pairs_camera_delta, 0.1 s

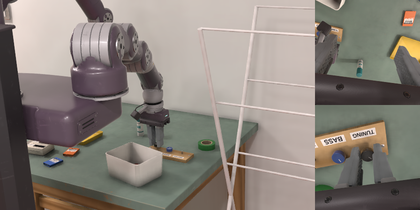R -4 130 1826, 7 93 35, -84 -14 52, 21. L -172 -65 1719, 4 95 32, -89 -11 44, 94. Camera 745, -4 -95 -32

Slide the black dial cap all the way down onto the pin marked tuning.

R: position x=+0 y=+5 z=+0 rotation rx=-0.3 ry=+0.0 rz=+0.2 grip=-21 | L: position x=+1 y=+0 z=+1
